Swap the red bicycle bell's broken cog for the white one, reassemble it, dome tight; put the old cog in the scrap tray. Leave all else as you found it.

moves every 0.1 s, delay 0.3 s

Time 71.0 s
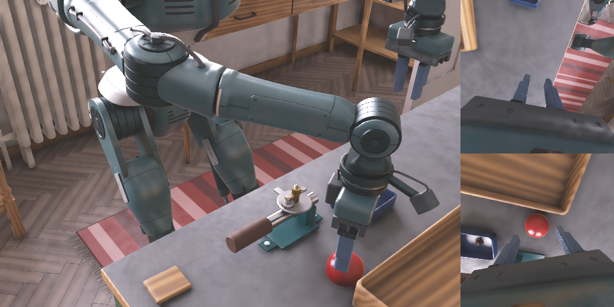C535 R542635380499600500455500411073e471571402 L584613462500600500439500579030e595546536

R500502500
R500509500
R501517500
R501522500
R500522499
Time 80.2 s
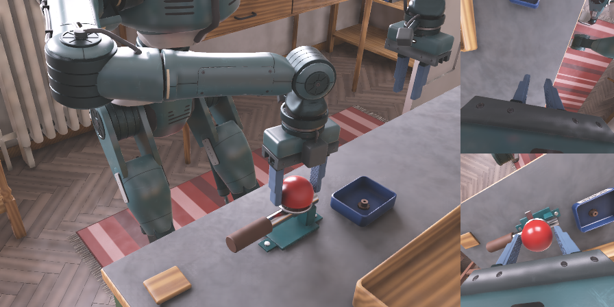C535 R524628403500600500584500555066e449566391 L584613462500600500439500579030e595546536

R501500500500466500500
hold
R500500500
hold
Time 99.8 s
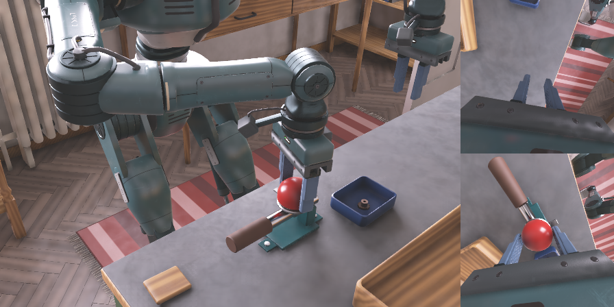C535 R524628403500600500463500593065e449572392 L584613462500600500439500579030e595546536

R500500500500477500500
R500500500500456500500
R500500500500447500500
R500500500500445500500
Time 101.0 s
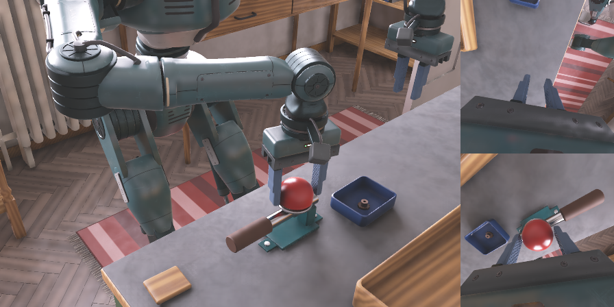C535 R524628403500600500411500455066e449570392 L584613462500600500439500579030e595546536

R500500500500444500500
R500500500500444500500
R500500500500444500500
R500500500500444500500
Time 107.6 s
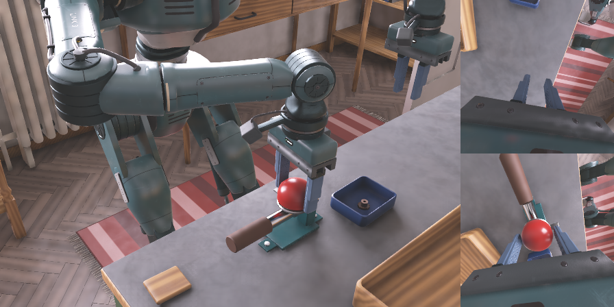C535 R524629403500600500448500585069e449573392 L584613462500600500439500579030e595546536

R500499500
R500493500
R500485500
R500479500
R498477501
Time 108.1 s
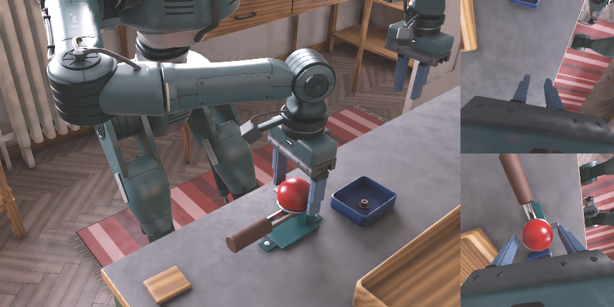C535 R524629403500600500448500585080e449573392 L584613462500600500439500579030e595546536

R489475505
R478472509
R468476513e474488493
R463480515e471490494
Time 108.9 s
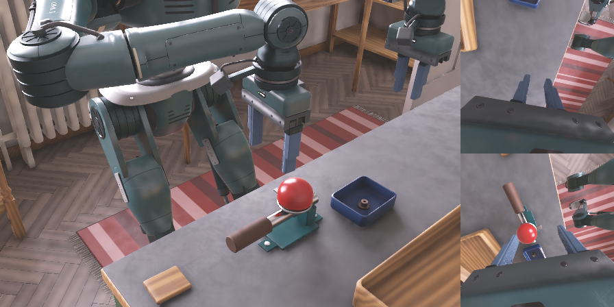C535 R511610409500600500448500585080e439564389 L584613462500600500439500579030e595546536

hold
R500500500
hold
hold
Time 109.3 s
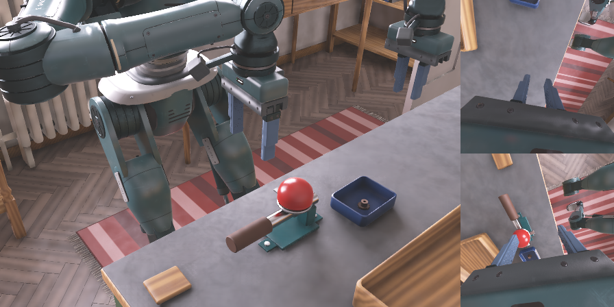C535 R506608411500600500448500585080e434563388 L584613463500600500439500579030e595545536

hold
hold
hold
hold
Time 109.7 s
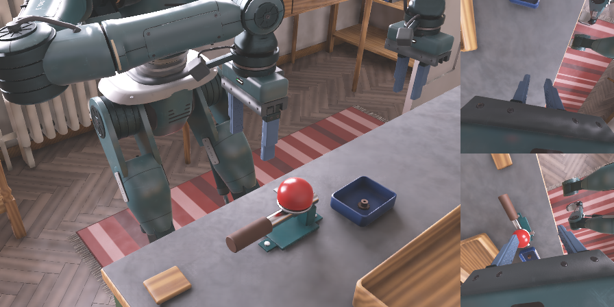C535 R505608411500600500448500585080e434563388 L584613462500600500439500579030e595545536

hold
hold
hold
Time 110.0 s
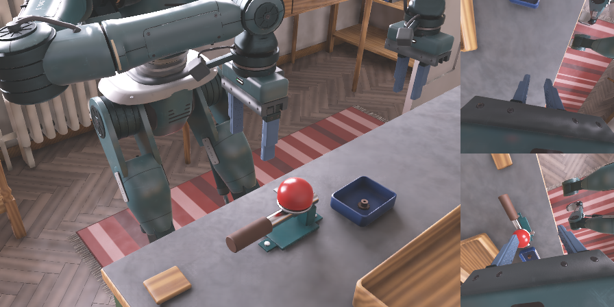C535 R506608411500600500448500585080e434563388 L584613462500600500439500579030e595545536

hold
hold
hold
hold
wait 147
done
